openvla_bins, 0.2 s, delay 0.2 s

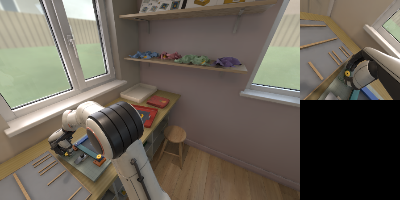R -499 310 687, 0 87 49, -97 -11 21, 31, tips 22 40 176, 34 92 177, 9 93 178, -14 57 93, -31 56 84. Base. Camera 1452, 0 -87 -49

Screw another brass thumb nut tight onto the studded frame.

128 131 130 128 128 128 58 128 128 128 128 128 128 128 128 128 128 128 128 128 128 128 128 128 128
